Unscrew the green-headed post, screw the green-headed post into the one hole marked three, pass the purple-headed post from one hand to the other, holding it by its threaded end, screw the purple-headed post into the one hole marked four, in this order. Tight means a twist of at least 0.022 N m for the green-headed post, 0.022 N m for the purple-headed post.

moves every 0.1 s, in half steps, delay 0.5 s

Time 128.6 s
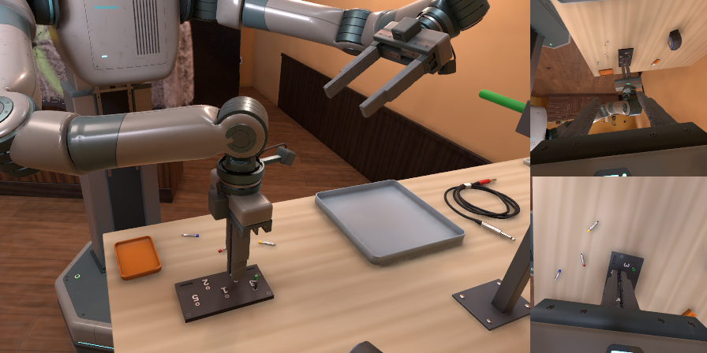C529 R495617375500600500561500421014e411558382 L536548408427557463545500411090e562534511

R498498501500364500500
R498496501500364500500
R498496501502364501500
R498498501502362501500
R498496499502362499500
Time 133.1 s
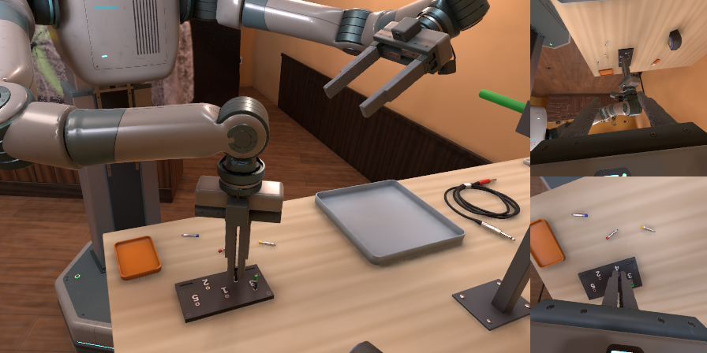C529 R495616375500600500597500474005e411557382 L537548408427557463545500411090e562535511

hold
hold
hold
R496502501500450500510
R496502501500400500509
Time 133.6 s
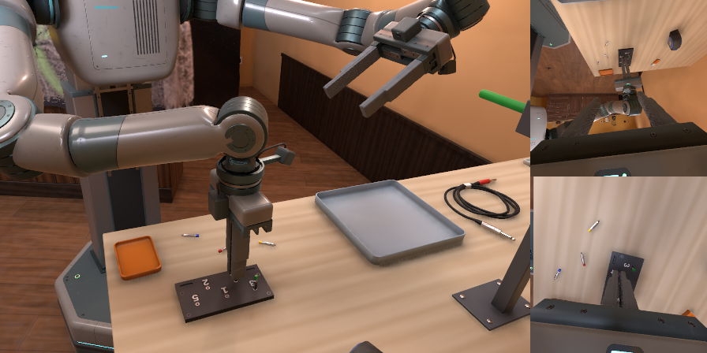C529 R495616375500600500541500409005e411562384 L537548408427557463545500411090e562534511

R498500499500366500500
R498496501500358500500
R498494501501358498500
R496496501501360498500
R498496499501364498500
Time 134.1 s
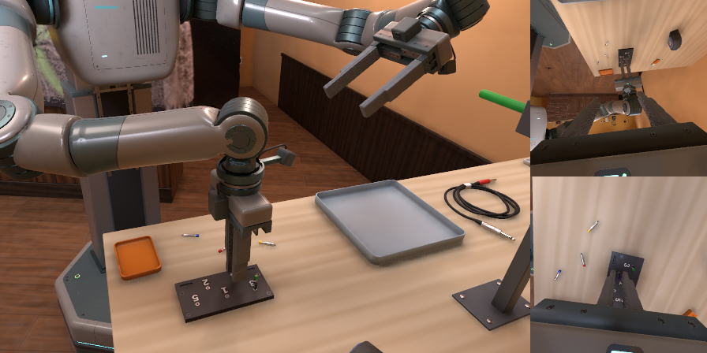C529 R495617375500600500561500421014e411561384 L537549408427557463545500411090e562535511

R498496499500364500500
R498496499500364500500
R496498501500364500500e505486497
R498496501500364500500
R498496501500364500500
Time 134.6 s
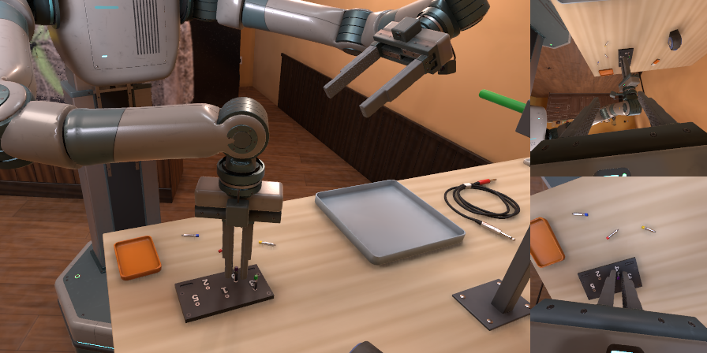C529 R495617375500600500598500518014e410554381 L537548408427557463545500411090e562535511

R498496501500364500500
R496498501502364501500
R498498499502364499500
R498498499502364501500
R498498501500364500500
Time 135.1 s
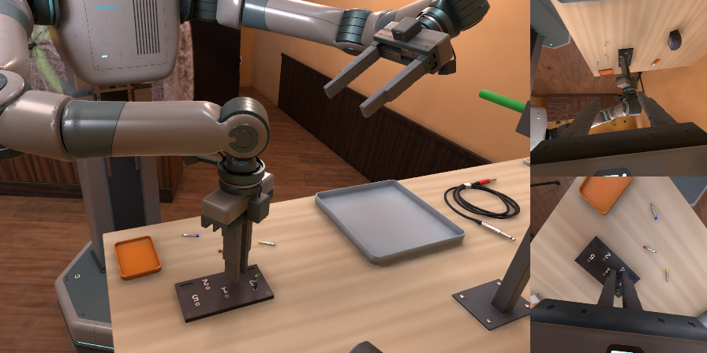C529 R495616375499600499533501594014e410550380 L537548408427557463545500411090e562535511

R498498501500362500500
R498498501500362500500
R498498501500364500500
R498498499500364500500
R496498499500364500500
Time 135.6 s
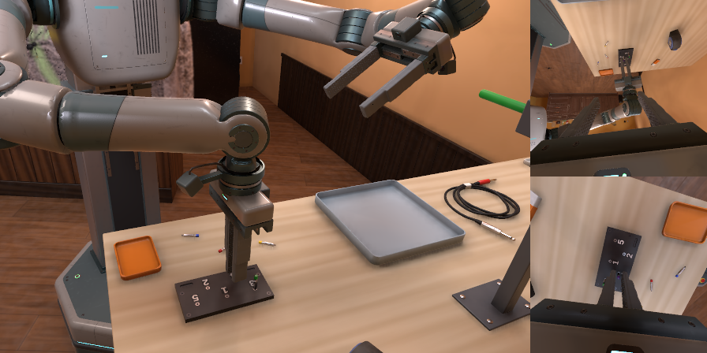C529 R495616375500600500434500575014e410546378 L537548408427557463545500411090e562535511

R496498499502364501500
R498498501502364501500
R498498501500380500500
R498498501500458500500
R496498501500546500486
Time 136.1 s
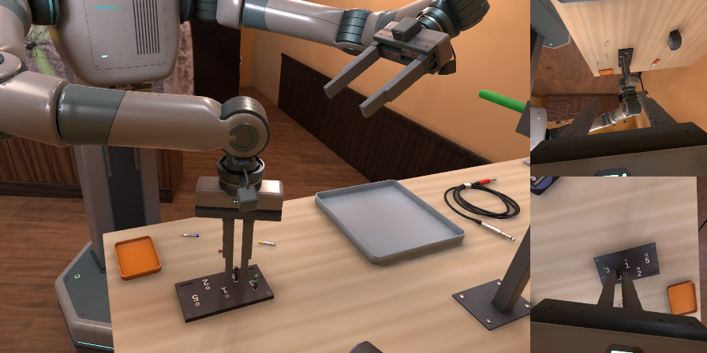C529 R495616375500600499402500479014e410542378 L537548408427557463545500411090e562535511

R498498501500610500500e505516505
R498498501500632500500
R498498501500636500500
R498498501501636498500
R498498501501636498500
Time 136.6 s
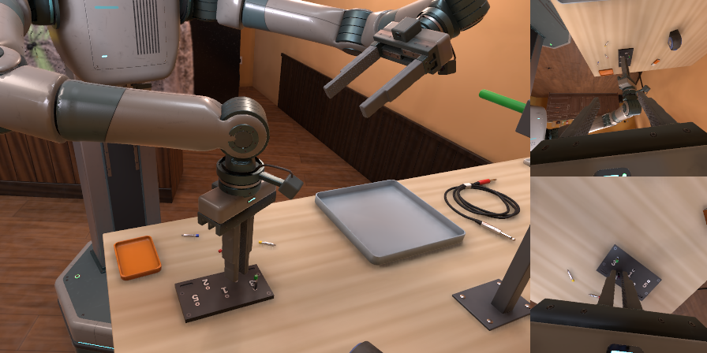C529 R495617375500600500422500437005e410541377 L537548408427557463545500411090e562535511

R498498501500636500500
R498500501500636500500
R498500501500636500500e508522509
R498500501498638499500
R498502501500638500500
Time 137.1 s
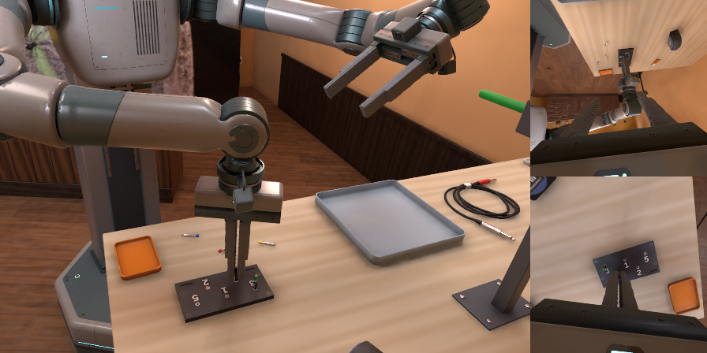C529 R495617375500600500403500526005e410544378 L537548408427557463545500411090e562535511

R498502501500636500500
R498502501500636500500
R498502501498636499500
R498502501498636499500
R498502501500636500500
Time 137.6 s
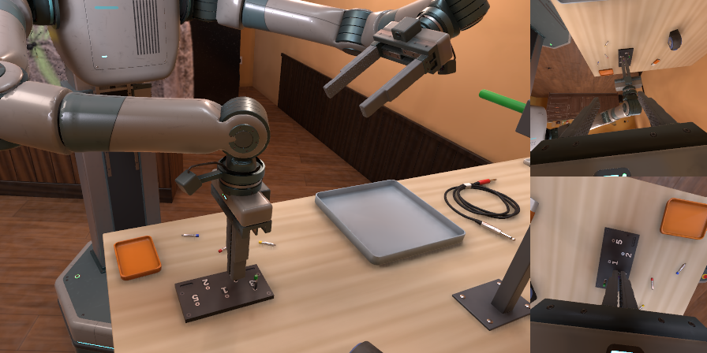C529 R495617375499600500476500597005e410548379 L537548408427557463545500411090e562535511

R498502501500636500500e507528512
R498502501500636500500
R498502501500636500500
R498502501500638500500
R498502501500640500500
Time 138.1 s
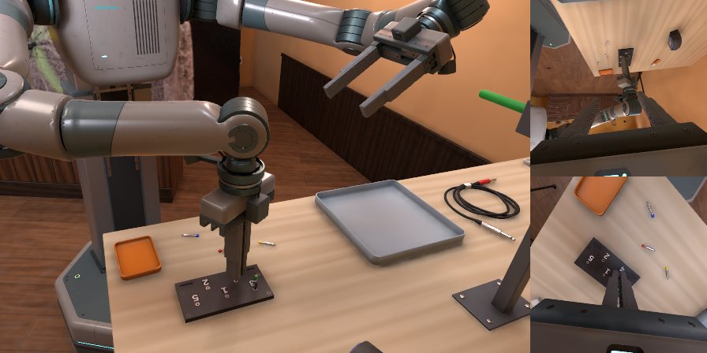C529 R495617375500600500573500569005e410551380 L537548408427557463545500411090e562535511

R498502501500642500500
R498502501500642500500
R498502501500634500500
R498502501500594500500
hold
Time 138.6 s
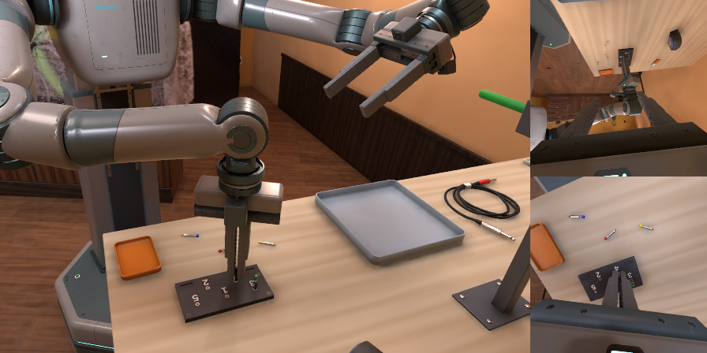C529 R495617375500600500595500470005e411557382 L537548408427557463545500411090e562535511

R498502501500514500500
hold
hold
R498500501500450500510
R498500501500400500509
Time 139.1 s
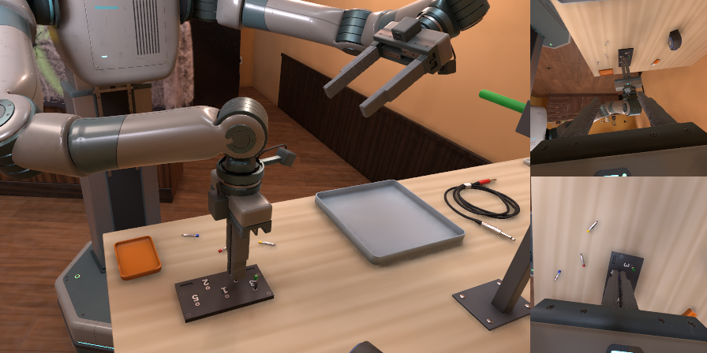C529 R495617375500600500540500408005e411561384 L537548408427557463545500411090e562535511

R498498499500364500500
R496496501500358500500
R496496501500360500500e502480494
R496496501501362498500
R498498501502362499500
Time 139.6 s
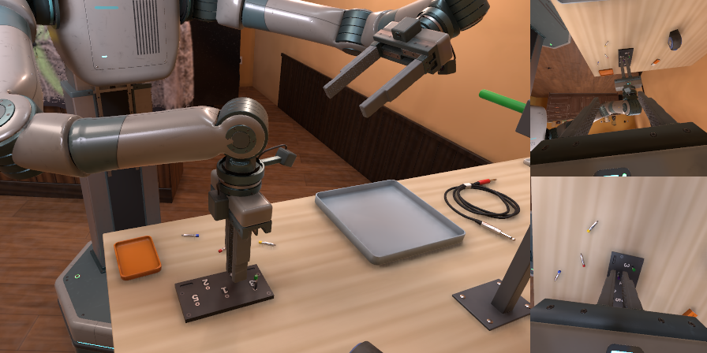C529 R495617375500600500561500421015e411560383 L537549408427557463545500411090e562535511

R498498499500362500500
R498496499500364500500
R498496499500364500500
R498496501500364500500
R498496501500364500500
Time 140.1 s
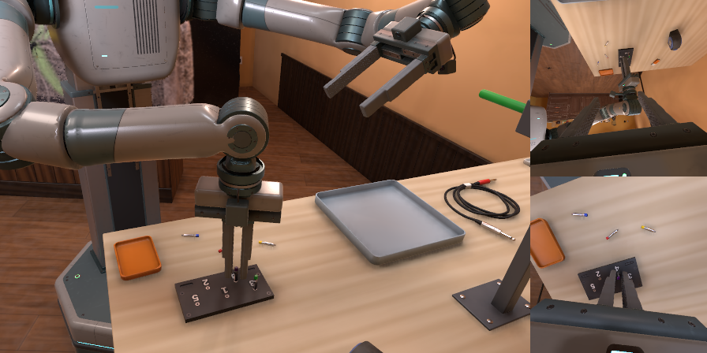C529 R495617375500600500596500528014e410555381 L537548408427557463545500411090e562534511

R498498501502364501500
R498498501502364501500
R498498501501364498500
R498498501501364498500
R496498501500362500500
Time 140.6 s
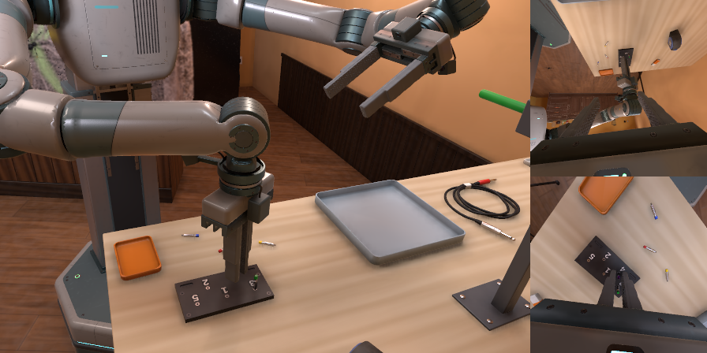C529 R495617375499600499533501594014e410549379 L537548408427557463545500411090e562534511

R496496499500362500500
R496498499500364500500
R498498499502364501500
R498498501500364500500
R498496501500364500500
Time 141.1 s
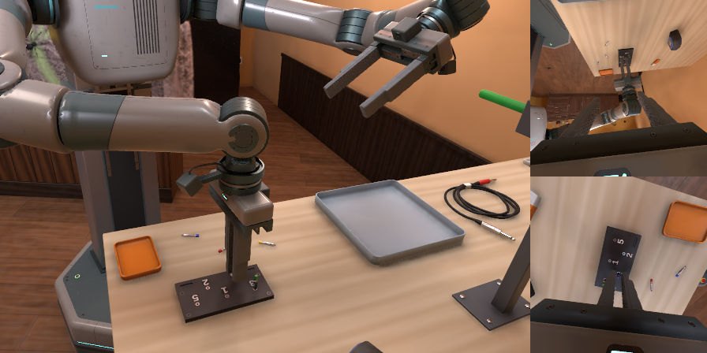C529 R495617375500600499434500575014e410545378 L537548408427557463545500411090e562534511

R498498501500364500500
R498498499500364500500
R498498499500378500500
R498498501500458500500e505508504
R498498501500546500486
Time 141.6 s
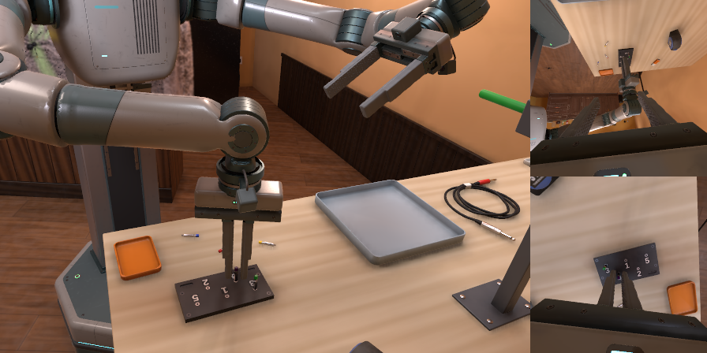C529 R495616375500600500402500479014e410542377 L537548408427557463545500411090e562534511

R498498501500610500500
R496498501500632500500
R498498501500636500500
R498498501500636500500
R498498501500636500500
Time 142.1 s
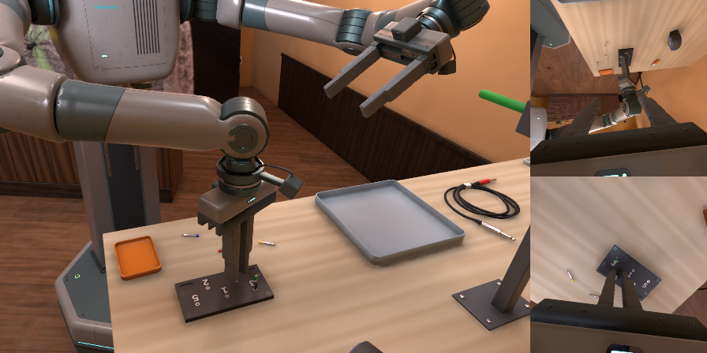C529 R495617375500600500422500437005e410542377 L537549408427557463545500411090e562535511

R498500501500636500500
R498500501500636500500
R498502501500638500500
R498502501498638499500
R498502501498636499500
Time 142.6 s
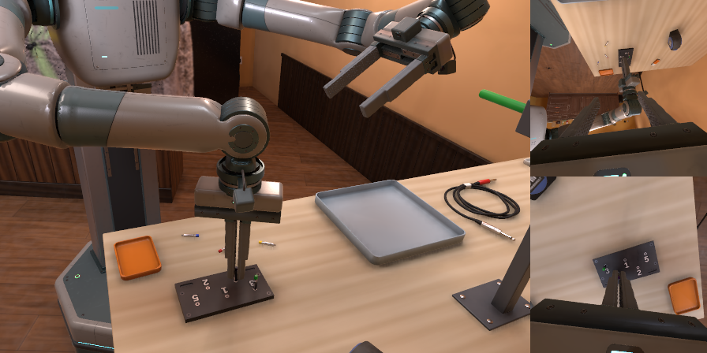C529 R495617375500600500403500526005e410544378 L537548408427557463545500411090e562535511

R498502501500636500500
R498502501501636498500e504526509
R498502501500636500500
R498502501500636500500
R498502501500636500500
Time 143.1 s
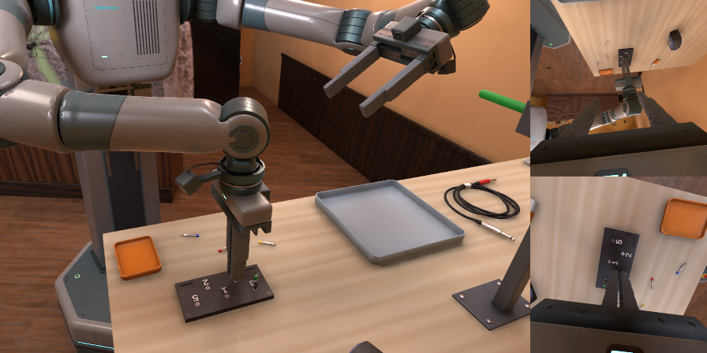C529 R495617375499600499476500597005e410547379 L537548408427557463545500411090e562535511

R498502501500636500500
R498502501500636500500
R498502501500636500500
R498502501500638500500
R498502501500640500500e508532515
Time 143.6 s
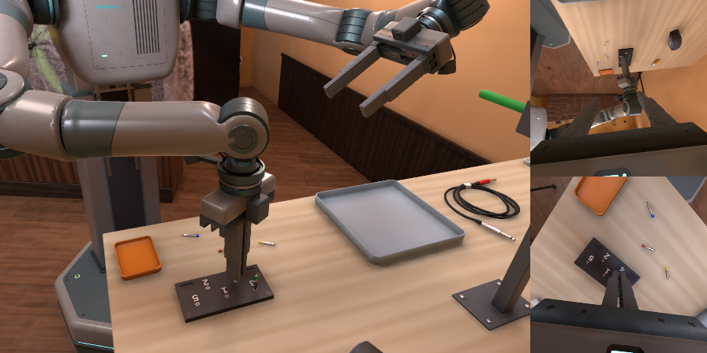C529 R495617375500600500573500569005e410552380 L537548408427557463545500411090e562534511

R498502501500642500500
R498502501500642500500
R498502501500634500500
R498502501500594500500
hold
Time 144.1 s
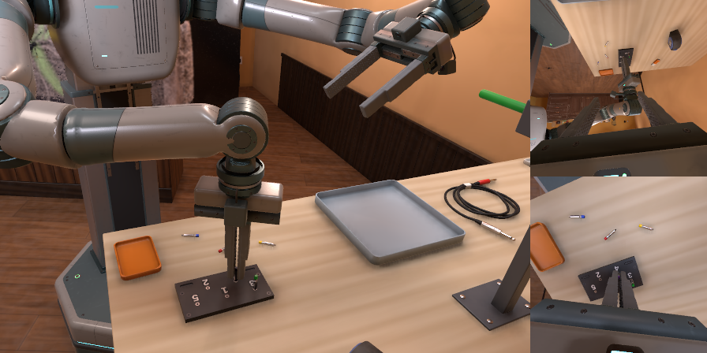C529 R495617375500600500591500459005e410556382 L537548408427557463545500411090e562534511

R498502501500514500500
hold
hold
R498500501500450500510
R498500501500400500509
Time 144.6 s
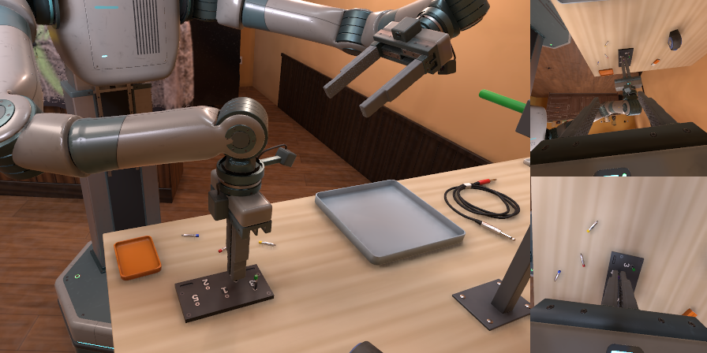C529 R495617375500600500540500408005e411561384 L537548408427557463545500411090e562535511

R496498499500366500500
R496496501501358498500
R498496501502358499500
R498496499500362500500
R498496499500364500500
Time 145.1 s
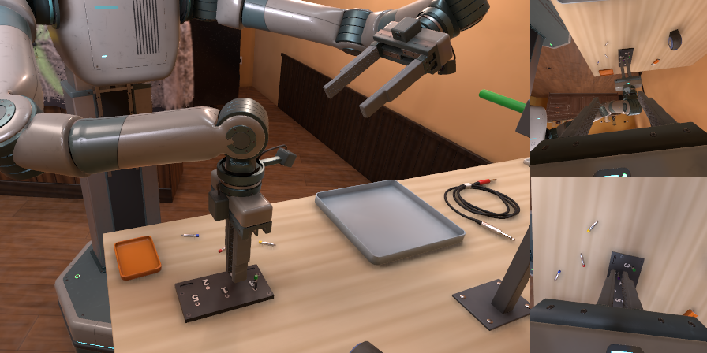C529 R495617375500600500561500421015e411560383 L537549408427557463545500411090e562535511

R496498501500364500500
R498496501501362498500
R498498501500362500500
R498496499500364500500 L496498501
R498498501500364500500
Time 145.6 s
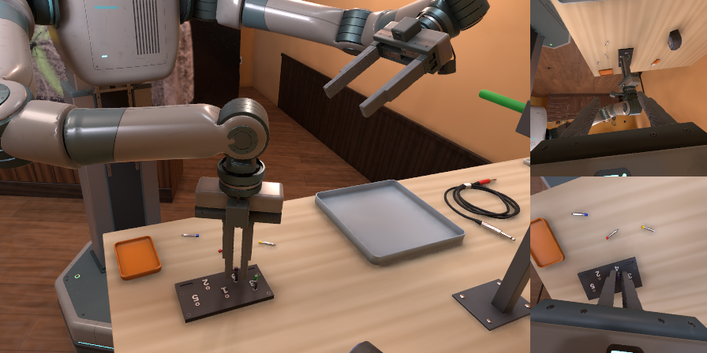C529 R495617375499600500596501527014e411554381 L537548408427557463545500411090e562535511

R498498501502364501500
R498496501502364501500
R496498499500364500500
R498498501501364498500e502494499
R498498501501364498500
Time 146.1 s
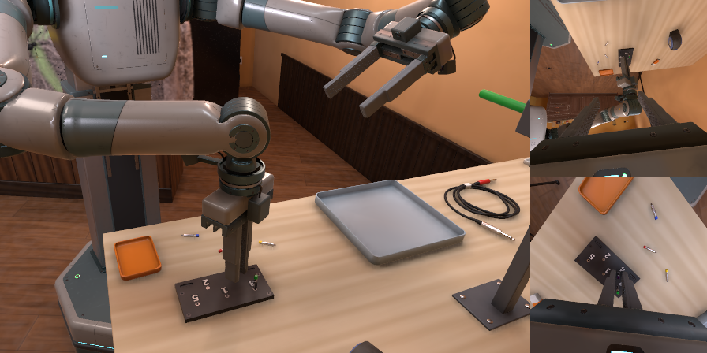C529 R495617375499600499533501594014e410549379 L536548408427557463545500411090e562535511

R496498501500364500500
R496498499500364500500
R498498499500364500500
R498498499500364500500
R498496499500362500500
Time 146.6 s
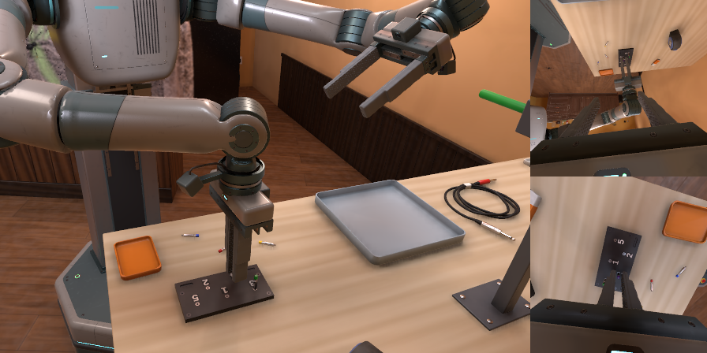C529 R495617375500600500434500575014e410546378 L536549408427557463545500411090e562535511

R498496501500362500500
R498498501500364500500
R498498501500380500500
R498498501500458500500
R498498501500546500486
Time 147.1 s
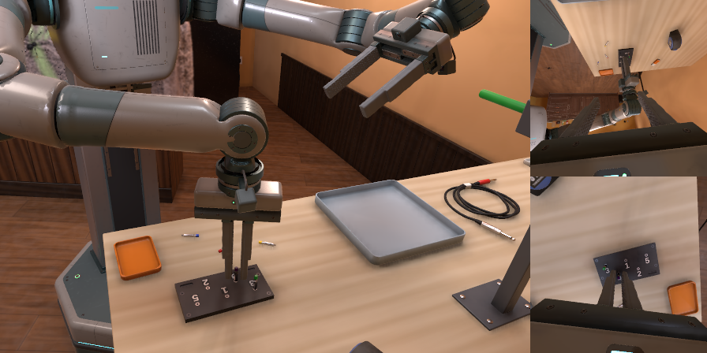C529 R495617375501600500402500479014e410543377 L537548408427557463545500411090e562535511

R498498501500610500500
R496498501500632500500
R498498501500636500500
R498498501500636500500
R498498501500636500500e506522508
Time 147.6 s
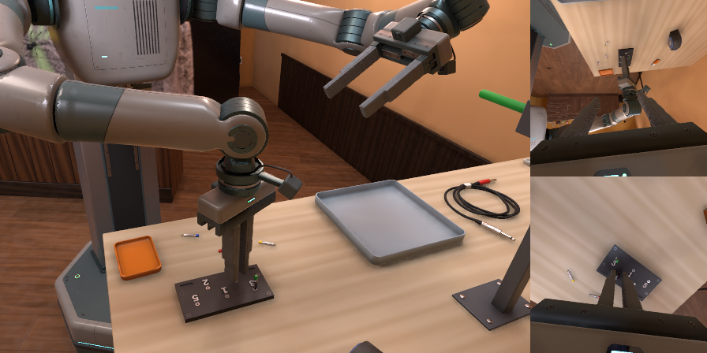C529 R495617375501600500428500430005e410541377 L536548408427557463545500411090e562535511

R498500501500636500500
R498500501501636498500
R498502501501636498500
R498502501501638498500
R498502501500638500500
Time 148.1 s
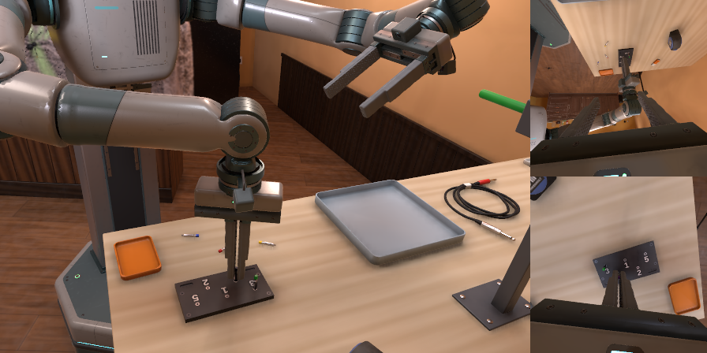C529 R495617375500600499403500526005e410544378 L536548408427557463545500411090e562535511

R498502501500636500500
R498502501500636500500
R498502501500636500500
R498502501500636500500
R498502501500636500500
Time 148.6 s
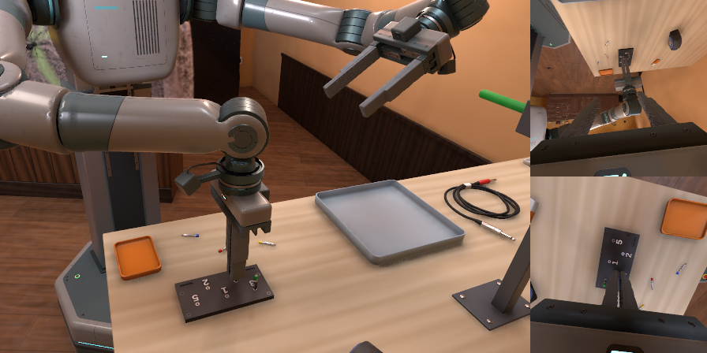C529 R495617375500600500476500597005e410547379 L536548408427557463545500411090e562535511

R498502501500636500500
R498502501500636500500e507528512
R498502501500636500500
R498502501500636500500
R498502501500638500500
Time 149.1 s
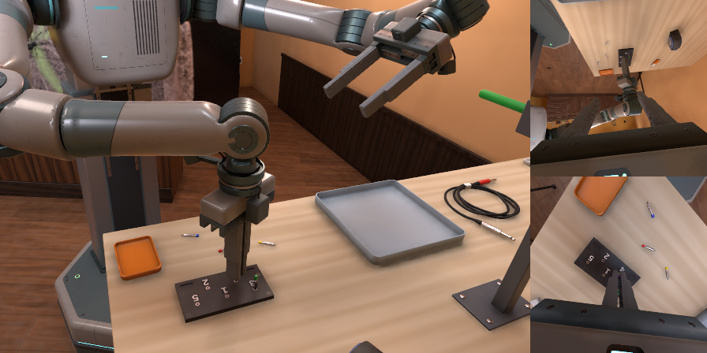C529 R495617375499600500573500569005e410551380 L536548408427557463545500411090e562535511

R498502501500638500500
R498502501500638500500
R498502501500634500500
R498502501500598500500
R498502501500552500500
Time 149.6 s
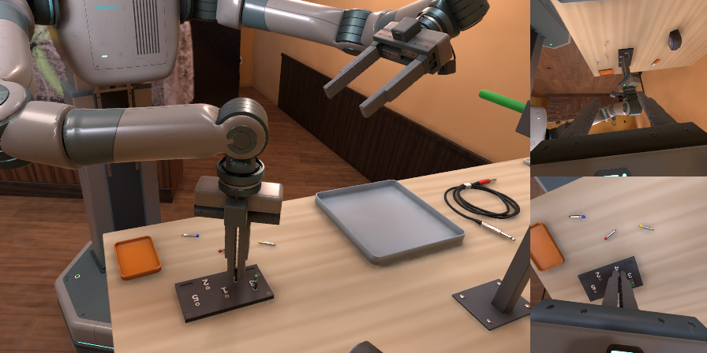C529 R495617375500600501595500470005e410556382 L536548408427557463545500411090e562535511

hold
hold
hold
R498498501500500500500
hold
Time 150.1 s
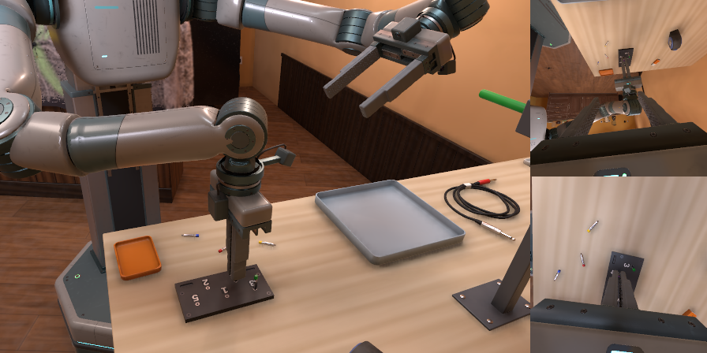C529 R495617375500600500540500409005e411561384 L536548408427557463545500411090e562535511

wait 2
R498500501500450500510e501472490
R498500501500404500509
R496500501500372500500
R496500501500366500500
R496498499500364500500
R498496499500364500500
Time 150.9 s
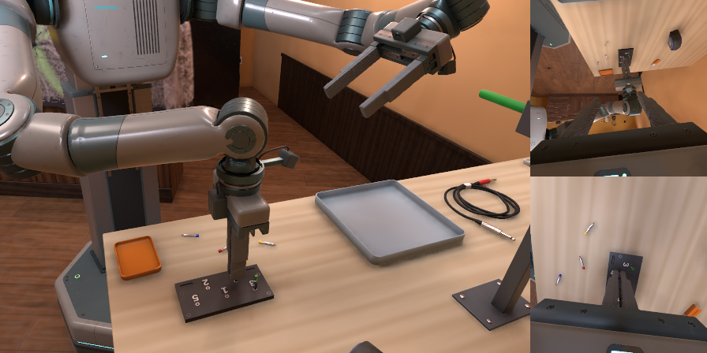C529 R495617375500600500540500408005e411560383 L536549408427557463545500411090e562535511

R498496499500364500500
R498496501500364500500
R498496499501364498500
R498496501502362499500
R498498501500362500500
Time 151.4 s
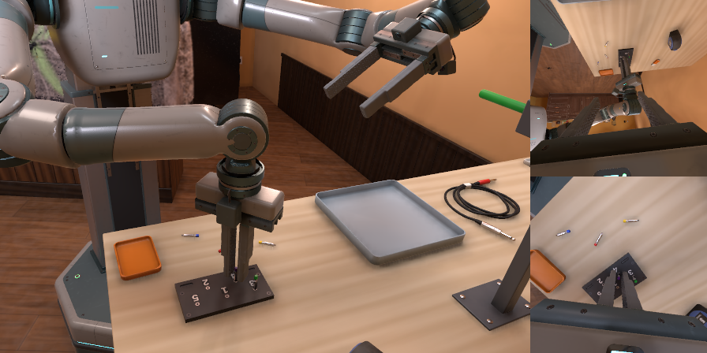C529 R495617375500600500598500481014e410553380 L537549408427557463545500411090e562535511

R498496501500364500500
R498498501500364500500
R496498499500364500500
R496498499500364500500
R496498499500364500500
